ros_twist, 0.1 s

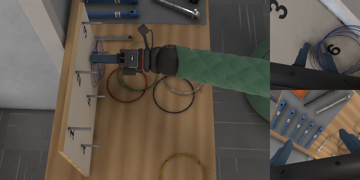R 565 -571 274, 0 0 -100, 0 100 0, 110. L 899 -446 165, 66 -76 0, -31 -27 -91, 30. Camera 1129 -10 996, -26 -32 -91, -69 72 -5

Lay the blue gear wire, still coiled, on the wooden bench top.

right_twist: {linear: {x: 0.000, y: 0.001, z: 0.000}, angular: {x: 0.00, y: 0.00, z: 0.00}}
right_gripper: {position: 0.110}
left_twist: {linear: {x: 0.003, y: -0.008, z: 0.000}, angular: {x: 0.03, y: 0.03, z: 0.00}}
left_gripper: {position: 0.000}
